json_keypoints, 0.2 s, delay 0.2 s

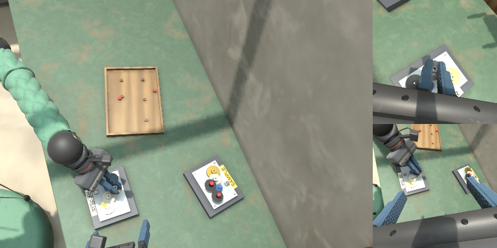R 501 -382 322, 49 56 -67, 87 -30 39, 110. L 555 -224 101, 40 -55 -74, -81 -58 0, 10. Camera 461 -499 1143, 34 31 -89, 85 -50 15
{"right": {"points": [441.7, -448.8, 402.2, 444.3, -362.3, 296.7, 557.4, -401.4, 347.5]}, "left": {"points": [507.4, -158.2, 189.7, 542.8, -232.9, 101.5, 567.1, -215.4, 101.5]}}

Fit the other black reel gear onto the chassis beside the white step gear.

{"left": {"points": [507.5, -159.0, 184.0, 546.7, -230.9, 95.7, 563.3, -218.9, 95.7]}}
